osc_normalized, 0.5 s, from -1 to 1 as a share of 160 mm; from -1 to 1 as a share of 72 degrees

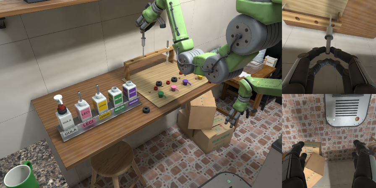R 251 -188 713, 0 0 -100, 0 100 0, 126, tips 18 -74 147, 18 74 147, -18 74 147, -18 -74 147. L 678 209 1239, 66 17 -73, -26 97 -1, 6, tips 18 8 146, 18 -14 146, -18 -6 145, -18 4 146. Base. Camera -244 773 1584, 70 -41 -58, -53 -85 -3

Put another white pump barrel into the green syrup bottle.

[0.000, 0.000, 0.000, 0.000, 0.000, 0.000, -1.00, 0.000, 0.000, 0.000, 0.000, 0.000, 0.000, 0.000, 0.000, 0.000, 0.000, 0.000, 0.000, -0.366, 0.657, -0.022, 0.002, 0.001, 0.204, 1.00, 0.000, 0.000, 0.000, 0.000, 0.000, 0.000, 0.000, 0.000, 0.000, 0.000, 0.000, 0.000, 0.000, 0.000, 0.000]
